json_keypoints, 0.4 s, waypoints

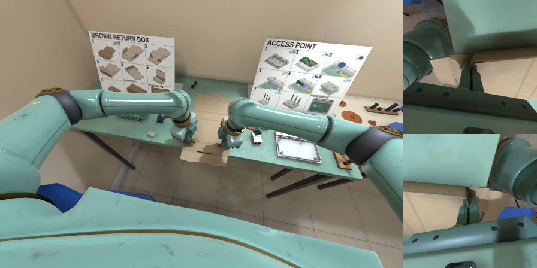R 422 -26 847, -1 14 -99, -94 -33 -3, 2. L 421 123 846, -1 -12 -99, 95 -32 3, 2. Base. Camera 138 13 1351, 53 10 -84, 19 -98 0
{"right": {"points": [423.7, -42.6, 966.2, 433.0, -22.7, 847.7, 411.9, -30.1, 846.9]}, "left": {"points": [421.5, 137.6, 965.5, 431.5, 119.3, 846.8, 410.3, 126.4, 846.1]}, "base": [0.0, 0.0, 0.000]}

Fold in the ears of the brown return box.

{"right": {"points": [438.4, -42.5, 965.8, 449.4, -29.9, 846.4, 426.2, -26.0, 847.0]}, "left": {"points": [436.6, 137.7, 965.4, 447.6, 126.1, 845.9, 424.4, 121.9, 846.4]}, "base": [-0.1, 0.0, 0.000]}
